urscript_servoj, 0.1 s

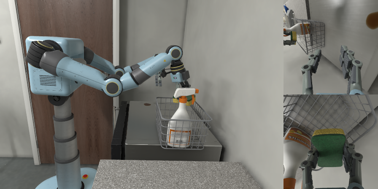R joints 65 -1 63 0 -108 45, 695 -235 1069, 31 1 -95, 67 71 23, 51. L joints 57 11 60 62 -110 17, 622 162 1053, 0 -77 -64, 0 64 -77, 47. Torso joints 451. Camera 451 -1063 1340, 4 95 -30, 100 -3 4
servoj([1.1348, -0.0092, 1.1027, -0.0011, -1.8825, 0.7921]) # right
rq_move(131) # right
servoj([1.0032, 0.1856, 1.0543, 1.0738, -1.9258, 0.3031]) # left
rq_move(141) # left
set_torso([0.451])

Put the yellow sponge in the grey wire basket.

servoj([1.1324, -0.0094, 1.0972, -0.0026, -1.8806, 0.7911]) # right
rq_move(138) # right
